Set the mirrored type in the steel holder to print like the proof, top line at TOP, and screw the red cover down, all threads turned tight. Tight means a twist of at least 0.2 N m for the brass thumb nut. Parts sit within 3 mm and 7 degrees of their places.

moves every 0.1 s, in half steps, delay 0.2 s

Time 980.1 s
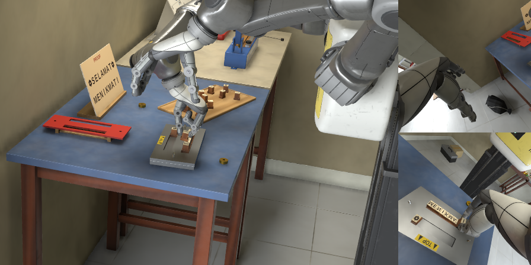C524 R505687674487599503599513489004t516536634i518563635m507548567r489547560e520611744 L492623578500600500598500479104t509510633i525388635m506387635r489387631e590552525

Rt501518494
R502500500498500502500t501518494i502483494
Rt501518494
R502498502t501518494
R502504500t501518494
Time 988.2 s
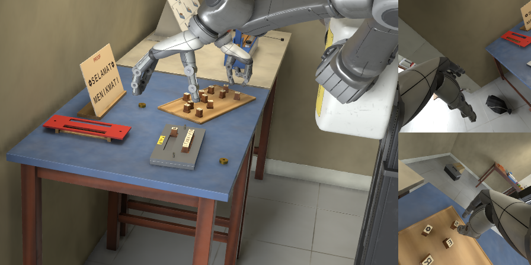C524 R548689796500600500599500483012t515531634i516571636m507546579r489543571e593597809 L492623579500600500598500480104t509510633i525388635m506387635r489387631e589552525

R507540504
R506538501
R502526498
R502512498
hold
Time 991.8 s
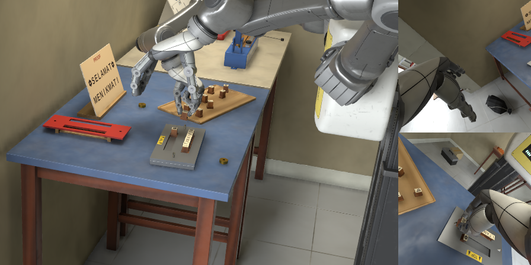C524 R501686706488599502598512487003t516537634i518564635m507548568r489547561e529608765 L492623578500600500598500480104t509510633i525388635m506387635r489387631e590552525

R488502479t501517494
Rt501517494
R500500500498500502500t501517494
Rt501517494
Rt501517494
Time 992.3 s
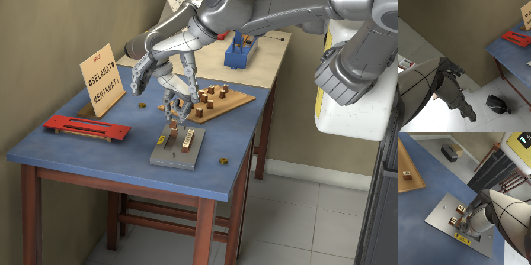C524 R496688698487599502598513487003t516537634i518564635m507548568r489547561e526610759 L492623578500600500598500479104t509510633i525388635m506387635r489387631e590552525

Rt501517494
Rt501517494
Rt501517494
R504498503t501517494
Rt501517494
R504500503t501517494
R504500503t501517494
Rt501517494
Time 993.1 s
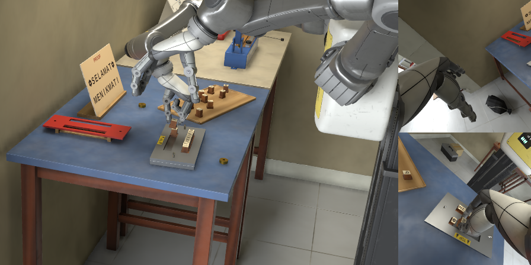C524 R496688698487599502598514487003t516537634i518564635m507548568r489547561e526610760 L492623578500600500598500480104t509510633i525388635m506387635r489387631e590552525

Rt501517494
R502508500500502500500t501517494
R500518500t501517494
R502522500500502500500t501517494
R504520503t501517494
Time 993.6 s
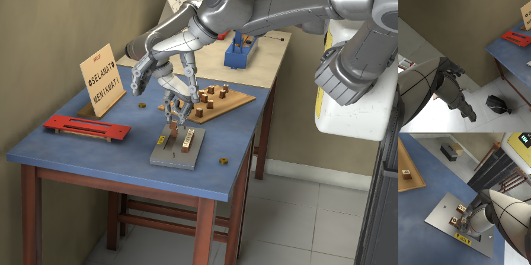C524 R496690698487599502598513486003t516537634i518564635m507548568r489547561e526611759 L492623578500600500598500480104t509510633i525388635m506387635r489387631e590552525

R505516503t501517494
R508510502500500502500t501517494
R508508500t501517494
R506506501500500500500t501517494
R502506502500500492500t501517494
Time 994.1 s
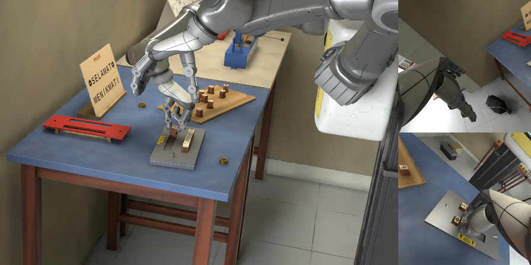C524 R497694698486599502598514486003t516537634i518564635m507548568r489547561e526614760 L492623578500600500598500479104t509510633i525388635m506387635r489387631e590552525

R497506505497500485500t501517494
R495506505497500483500t501517494
R495504503497500483500t501517494
R498502502498500489500t501517494
Rt501517494
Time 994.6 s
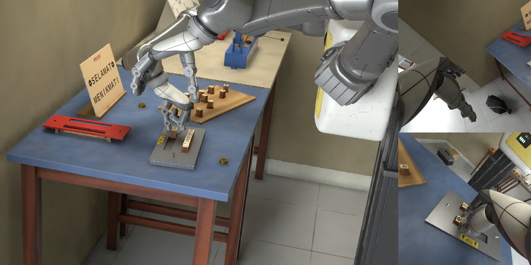C524 R496696699498600500599502486003t516537634i518564635m507548568r489547561e525618756 L492623578500600500598500480104t509510633i525388635m506387635r489387631e590552525

Rt501517494
Rt501517494
Rt501513496i502487496
Rt500504499i500496499
Rt500499500i500501500
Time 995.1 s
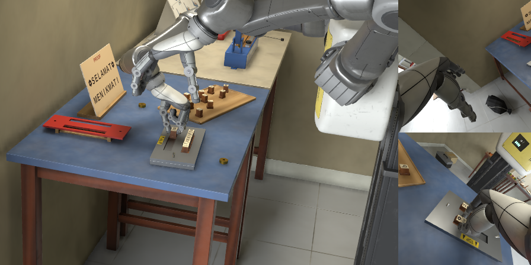C524 R496696699500600500599500485004t516537634i518564635m507548568r489547561e525618756 L492623578500600500598500479104t509510633i525388635m506387635r489387631e590552525

hold
Rt500499500
Ri500501500
Rt500497500i500503500
Rt499496500i499504500
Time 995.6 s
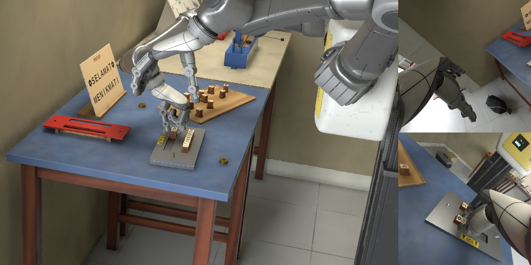C524 R496696699500600500599500485007t516534634i517566636m507548568r489547561e525618756 L492623578500600500598500480104t509510633i525388635m506387635r489387631e590552525

Rt500497500m500500502r500499502
Rm500499506r500498505
R504496501m500499508r500499506
R504488501m500500505r500499506
R502476502m499501504r500499505
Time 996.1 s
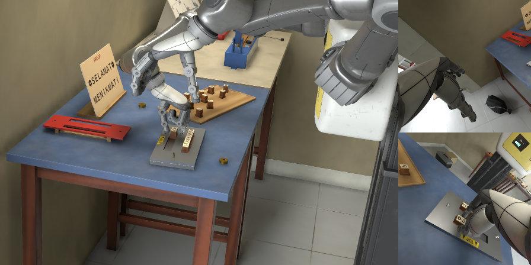C524 R496696699500600500599500485012t515531634i517571636m507547573r489545565e525618756 L492623578500600500598500479104t509510633i525388635m506387635r489387631e590552525

R502462502m500500502r500499504
R503456505500502500500m500500502
R510468520500512500500m500500502
R520484545500526498500m500500502
R530492573500542500500m500500502
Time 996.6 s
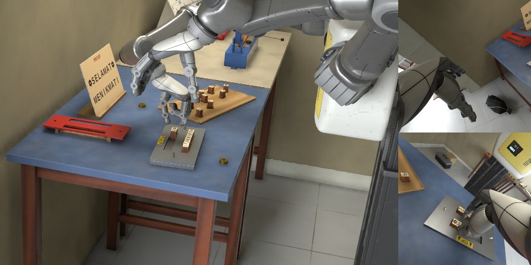C524 R497688700500600500598500482012t515531634i517571636m507547578r489544571e526614759 L492623578500600500598500479104t509510633i525388635m506387635r489387631e590552525

R540492596498554500500m500500502
R548492614498566500500
R552492625500572500500
R554494629500574500500
R552496629498576498500e640476597
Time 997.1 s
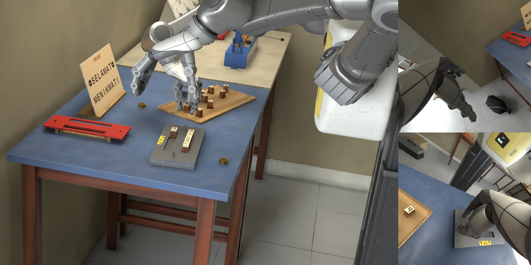C524 R507686726499600500577501436012t515531634i517571636m507547580r489544571e548611788 L492623579500600500598500479104t509510633i525388635m506387635r489387631e590552525

R552498627498576498500
R552498627500574500500
R554500627500574500500
R552502627500576500500
R552504627500574500500
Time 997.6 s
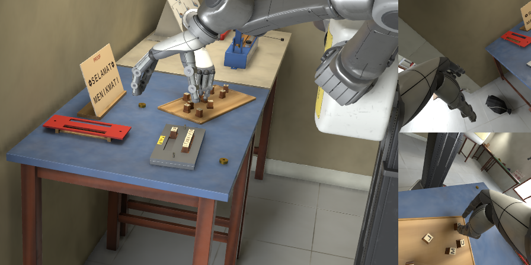C524 R520686759500600500518500402012t515531634i517571636m507547580r489544571e586604808 L492623579500600500598500479104t509510633i525388635m506387635r489387631e590552525

R552506625500572500500
R548508616500570500500
R543508602502562500500
R535506580502548500500
R525504558502534500500
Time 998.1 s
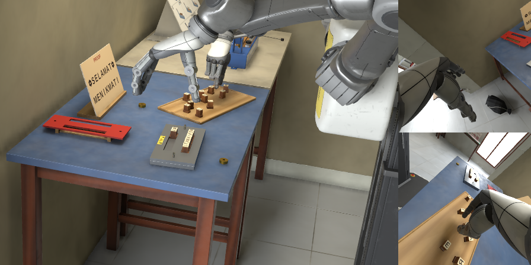C524 R533688791500600499455500411012t515531634i517571636m507547580r489544571e614596811 L492623579500600500598500479104t509510633i525388635m506387635r489387631e590553525

R514504531502520500500
R507502514502510500500
hold
hold
hold
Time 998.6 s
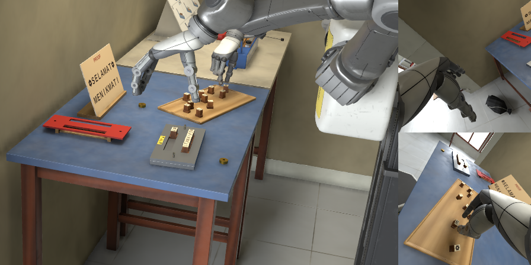C524 R536689800500600500440500420012t515531634i517571636m507547580r489544571e620594810 L492623579500600500598500479104t509510633i525388635m506387635r489387631e589553525

hold
hold
R499496496
R499496494
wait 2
R503516496
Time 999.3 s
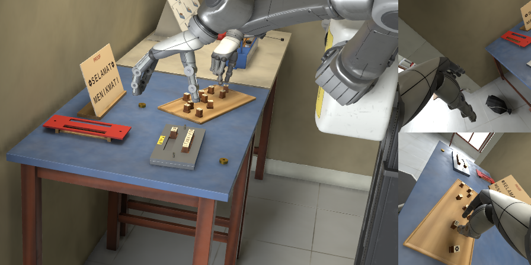C524 R536689799500600500440500420012t515531634i517571636m507547580r489544571e620594810 L492623579500600500598500479104t509510633i525388635m506387635r489387631e589553525

R504532493
R502540492
R501536494
R503526496e483510503
R502512498
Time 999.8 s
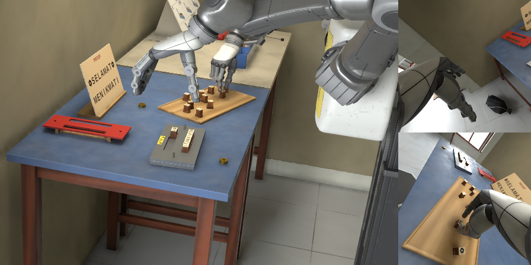C524 R536696798500600500440500420012t515531634i517571636m507547580r489544571e618597811 L492623579500600500598500479104t509510633i525388635m506387635r489387631e589553525

hold
hold
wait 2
Rt500501500i500498500
Rt501504500i500494500
hold
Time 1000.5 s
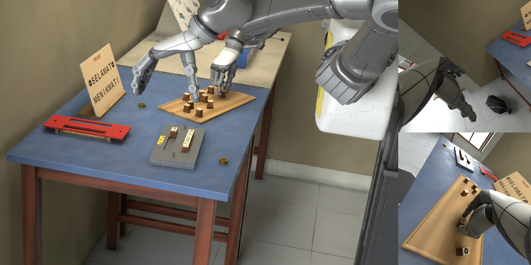C524 R536698798500600500440500420012t515531634i517570636m507547580r489544571e617597811 L492623579500600500598500479104t509510633i525388635m506387635r489387631e589552525

R502498500t501504500i501494500
Rt500504500
Rt500503499i501495498
Rt501510497i502488496m500500497r500500498
Rt501516495i502484494r500500497
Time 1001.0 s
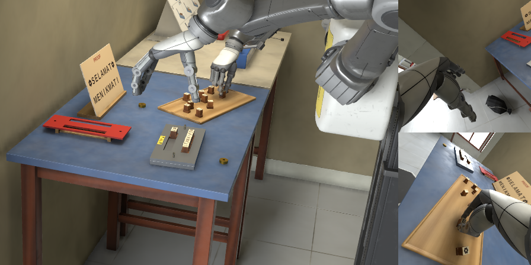C524 R536698798500600500440500420005t516535634i517565636m507547580r489544571e617597811 L492623579500600500598500479104t509510633i525388635m506387635r489387631e589552525

R500496498t501517494i502484494m500500496r500500497
R500482498t502518494m500500497r500500497
R502466498t502518494i503482494m500500497r500500497
R502454498t502518494m500500497r500500497
R501452494498496500500t502518494i503482493m500500497r500501497
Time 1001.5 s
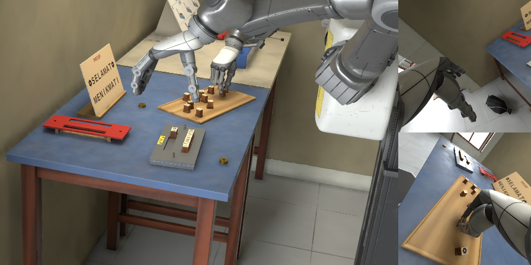C524 R536695798500600500440500420004t516536634i517563635m507548575r489544566e618596810 L492623579500600500598500479104t509510633i525388635m506387635r489387631e589552525

R492464478500486502500t502517494i503483493m500500497r500501497
R484480456500474502500t502516495i503484494m500500497r500501497
R472488425500458502500t501515495i502485494m500500497
R462488403502446502500t502516495i503485494m500500497r500501498
R456488383503434505500t502516495m500501497
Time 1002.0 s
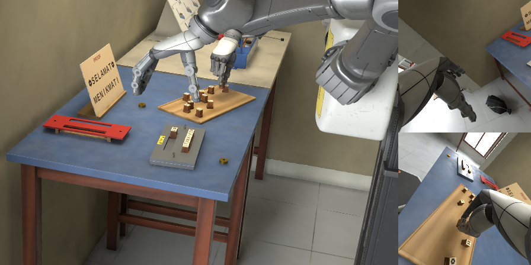C524 R533687790499600500456499410004t516535634i517563635m507548570r489545562e615595810 L492623579500600500598500480104t509510633i525388635m506387635r489387631e589552525

R452486372503428505500t502517494i503484494r500501499
R451488368504426503500t502518494i502483494e378532488
R449492367504424503500t502518494e364530477
R450494365503424505500t502518494i503482493e356530463
R451496368503424505500t502517494i503482493e353524448
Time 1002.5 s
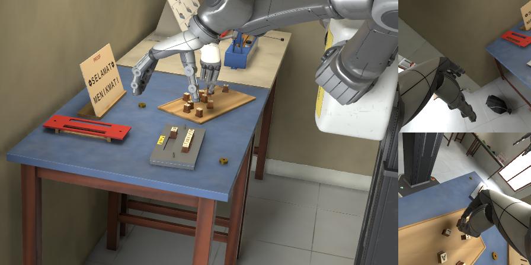C524 R520685757494600501519502402004t516536634i517564635m507549568r489546560e588603808 L492623579500600500598500480104t509510633i525388635m506387635r489387631e589552525

R451498368505424503500t502517494e349524431
R451500368507426504500t502517495i502483494e348520412
R452504366507426504500t502517494
R453504368509426504500t502517494
R455508377509430504500t502517495
